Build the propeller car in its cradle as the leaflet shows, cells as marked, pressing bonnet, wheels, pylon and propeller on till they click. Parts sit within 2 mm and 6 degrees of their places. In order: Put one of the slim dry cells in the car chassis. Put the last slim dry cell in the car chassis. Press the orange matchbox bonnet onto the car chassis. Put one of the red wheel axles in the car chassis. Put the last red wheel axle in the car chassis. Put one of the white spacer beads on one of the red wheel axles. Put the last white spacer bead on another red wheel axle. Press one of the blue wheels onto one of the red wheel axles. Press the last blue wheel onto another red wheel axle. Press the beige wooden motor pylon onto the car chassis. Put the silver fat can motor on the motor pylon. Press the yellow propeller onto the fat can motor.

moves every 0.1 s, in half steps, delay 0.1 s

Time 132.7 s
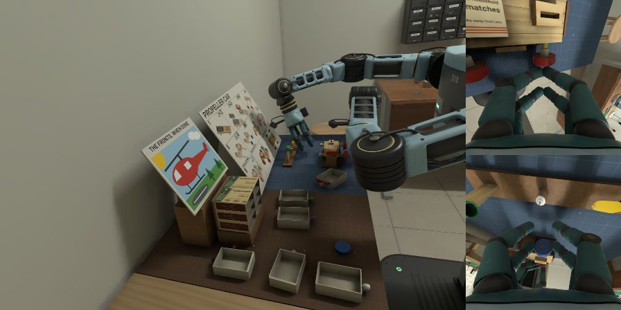C525 R551601483534590473528517594025t519479631i519521631m481521631r481478631e607545519 L592601469516587547528450582000t519505630i519492630m481494630r481507630e561564371

hold
hold
Rm500495499r500506499
hold
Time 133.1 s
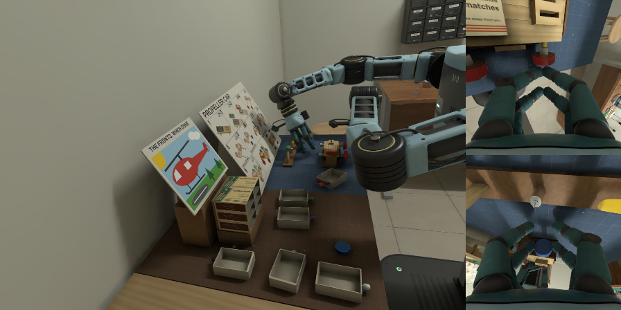C525 R553603483536589471531517593025t519479631i519521631m481521631r481478631e607546519 L592601469516587547528450582000t519505630i519492630m481494630r481507630e561564371

R504500498 L500500500i500504499
R506500498 L494500504
R508500500m500495499 L492500504
R508500500
Rr500506498 Lm500503499
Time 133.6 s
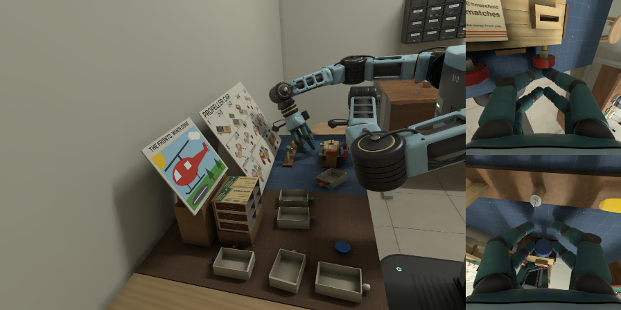C525 R553603482536589471531517593025t519479631i519521631m481521631r481479631e607546520 L591601470516587547528450582000t519505630i519492630m481494630r481507630e561564371

hold
Rm500494499
hold
hold
